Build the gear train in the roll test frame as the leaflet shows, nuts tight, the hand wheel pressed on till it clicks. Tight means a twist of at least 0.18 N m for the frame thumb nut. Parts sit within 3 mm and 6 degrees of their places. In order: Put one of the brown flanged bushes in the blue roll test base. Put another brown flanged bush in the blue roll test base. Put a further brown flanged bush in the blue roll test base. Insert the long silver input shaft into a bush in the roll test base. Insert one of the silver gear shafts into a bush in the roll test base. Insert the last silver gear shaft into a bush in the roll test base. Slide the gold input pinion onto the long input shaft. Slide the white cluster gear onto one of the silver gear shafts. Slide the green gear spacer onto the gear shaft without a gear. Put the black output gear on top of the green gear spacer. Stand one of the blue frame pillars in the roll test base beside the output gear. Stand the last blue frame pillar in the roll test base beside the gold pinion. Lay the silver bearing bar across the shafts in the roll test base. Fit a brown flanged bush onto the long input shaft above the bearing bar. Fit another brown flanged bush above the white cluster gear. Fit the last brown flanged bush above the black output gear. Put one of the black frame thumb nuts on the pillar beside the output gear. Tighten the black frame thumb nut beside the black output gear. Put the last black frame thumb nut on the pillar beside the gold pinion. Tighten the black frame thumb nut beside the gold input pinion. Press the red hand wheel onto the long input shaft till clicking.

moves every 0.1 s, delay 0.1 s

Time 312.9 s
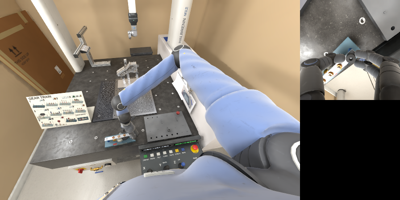C549 R460700339500600500586500450022t500477658i515522660m485522660e542569390

R500500499500496500500t500504498i500496498m500496498
R499499500499530500500t500507497i500494498m500494498e507508499
R500499500500546500500
R500499499500549500500i500494497
R500498499500550500500t500506498i500494498m500496499e511513499
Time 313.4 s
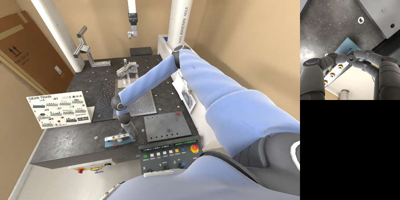C549 R460701339500600500571500430014t500481657i515519659m485517658e542569390

R500499498500549500500t500505498i500495498
R500499498500549500500t500504498i500496499m500497499
R500499498500549500500t500503499i500497499m500498500e508512498
R500499497500549500500t500502499i500498499m500499500
R500499497500549500500t500501500i500499500
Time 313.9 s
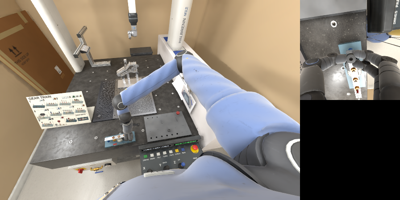C549 R460700340500600500488500401015t500480658i515518660m485517659e546576389

R500499497500548499500t500500499i500501500m500501500
R499499497500523499500t500499500i500502500m500502500e501505499
R499499498501485500500t500498500i500503500m500503500
R498499499501459500500
R498499499500451500500e495487502
